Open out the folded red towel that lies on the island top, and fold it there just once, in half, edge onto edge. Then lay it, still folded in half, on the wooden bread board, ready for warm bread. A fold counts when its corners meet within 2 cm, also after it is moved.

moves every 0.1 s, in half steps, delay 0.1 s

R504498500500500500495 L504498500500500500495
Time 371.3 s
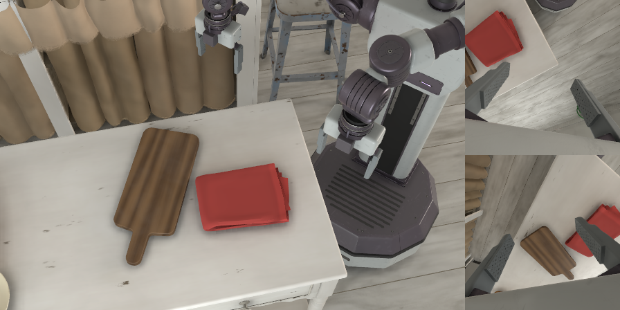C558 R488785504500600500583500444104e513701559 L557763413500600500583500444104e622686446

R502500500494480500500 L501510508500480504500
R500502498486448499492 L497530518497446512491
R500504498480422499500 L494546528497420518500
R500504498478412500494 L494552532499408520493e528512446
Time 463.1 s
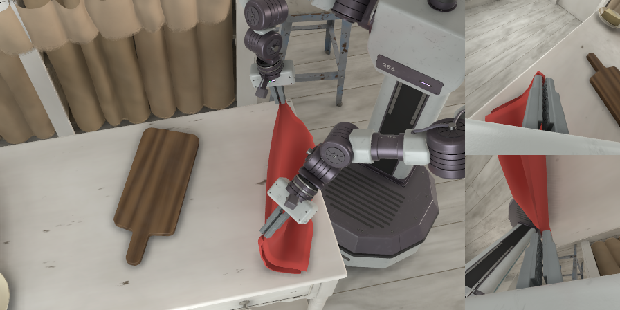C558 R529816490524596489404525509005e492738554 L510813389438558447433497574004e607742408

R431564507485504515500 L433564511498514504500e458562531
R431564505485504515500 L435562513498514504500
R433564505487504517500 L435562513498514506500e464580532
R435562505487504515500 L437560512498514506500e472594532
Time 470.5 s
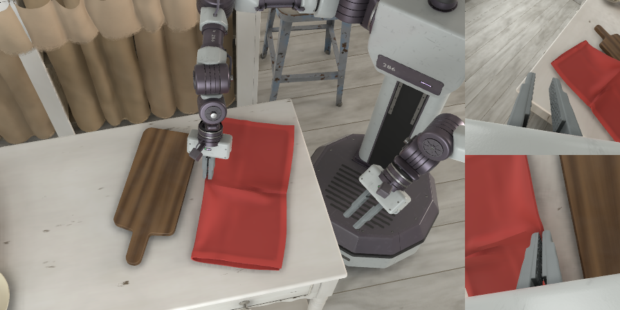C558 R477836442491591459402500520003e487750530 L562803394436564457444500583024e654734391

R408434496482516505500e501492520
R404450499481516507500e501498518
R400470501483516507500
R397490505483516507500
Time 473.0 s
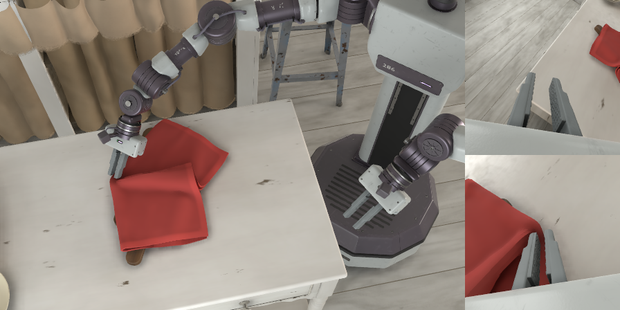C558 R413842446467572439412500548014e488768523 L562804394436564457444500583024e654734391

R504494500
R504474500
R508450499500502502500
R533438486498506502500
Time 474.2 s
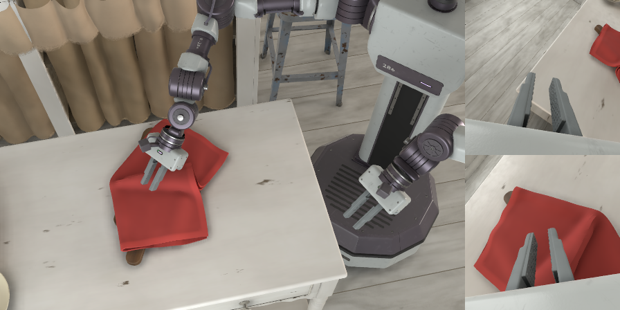C558 R441831431454570445423499564020e487758528 L562804394436564457444500583024e654734391

R589498454498516504500
R573498463498512504500
R556496472498510502500
R531498486
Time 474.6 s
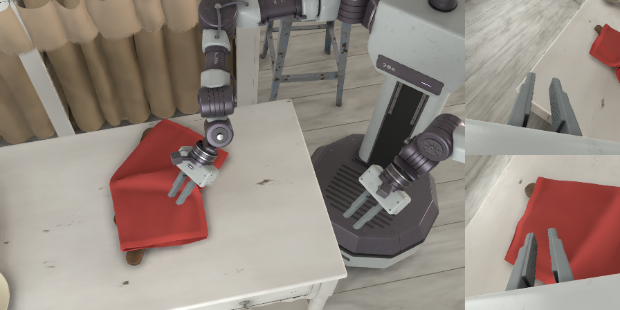C558 R458831421447567448430499571020e489759517 L562804394436564457444500583024e654734391

R514498495
hold
hold
hold
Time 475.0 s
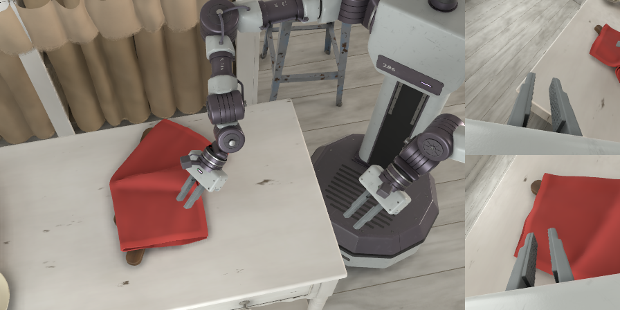C558 R462831420446567449432500573020e489759514 L562804394436564457444500583024e654734391

R515510487500502500500
R528522474
R541538459500504500500
R541546457500506502500
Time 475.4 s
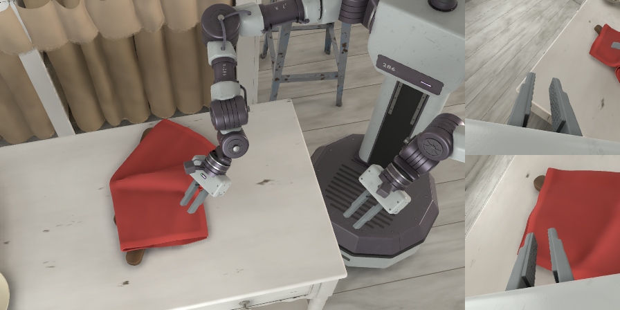C558 R465834416445567450432500574020e490760511 L562803394436564457444500583024e654734391

R534554468e520530443
R519550485
R506544498
R502538500
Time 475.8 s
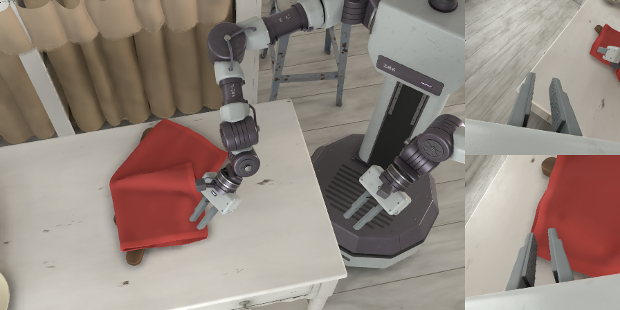C558 R470844411444567451434499575020e494765501 L563804393436564457444500583024e654734391

R489522485
R476506466
R467498454
R463500449
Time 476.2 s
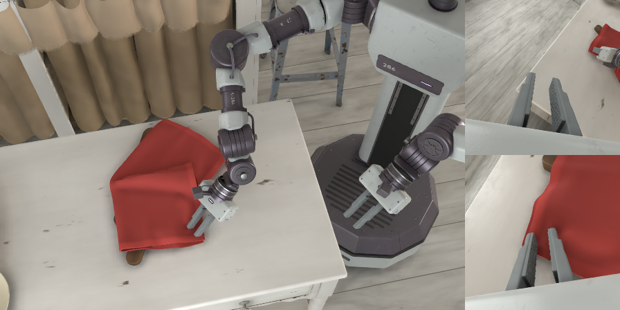C558 R467848407444567451434499575019e495769498 L563803394436564457444500583024e654734391

R461498449
R457498451 L502498502
R453498455
R453498459
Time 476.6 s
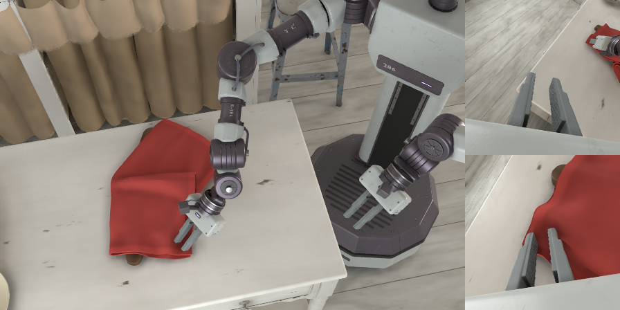C558 R459848397444567451434499575019e500770490 L563804394436564457444500583024e654734391

R457498463
R466494470
R479474482
R494448498
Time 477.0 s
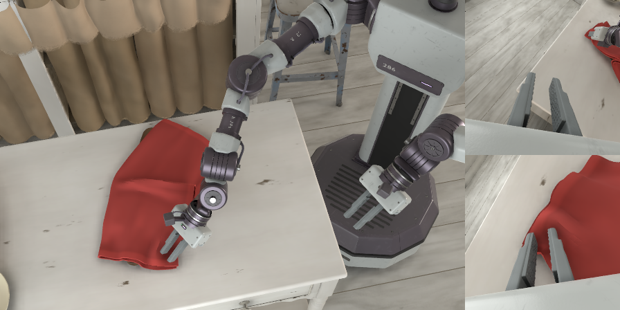C558 R450848390444567451434499575019e506773481 L563804393436564457444500583024e654734391

R515426519500502498500
R535422541502502496500
R555440566505504492500e460444553
R570466583507504490500e464456558
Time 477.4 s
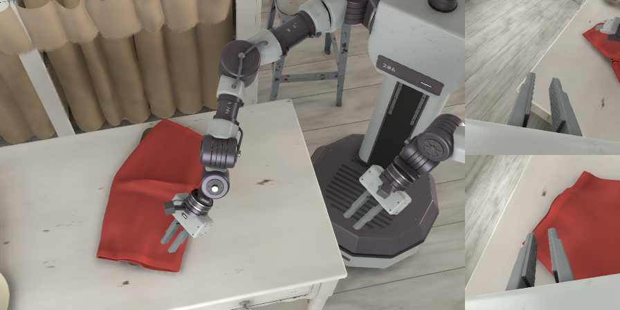C558 R454835394445568452435500576020e502765486 L563803394436564457444500583024e654734391

R578484594509506491500e468472554
R579488596509506491500e475480548
R581488596509506489500e481478541
R579490598509506489500
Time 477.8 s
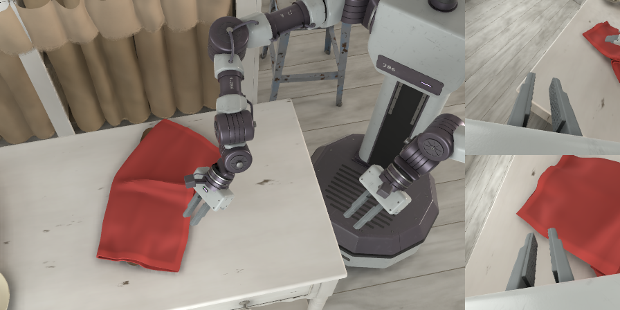C558 R468831411447573457437501578020e495758497 L563804394436564457444500583024e654734391

R575490600511506489500
R567496605511506489500e490474533
R554500612511506487500e491454535
R540506619511508485500e491446547
